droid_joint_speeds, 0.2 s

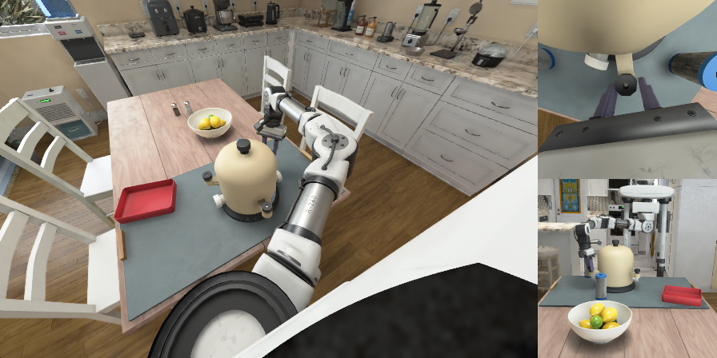R joints 62 97 -98 61 109 -94 50, 771 -308 149, -13 16 -98, 79 61 0, 38. Torso joints 626. Base. Head -27 49. Camera 239 -36 654, 58 -30 -75, -45 -89 0

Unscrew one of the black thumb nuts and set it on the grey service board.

[-0.07, -0.03, 0.01, -0.26, -0.04, -0.06, -0.18, 0.65, 0.000, 0.000, 0.000, 0.00, 0.00, 0.00]
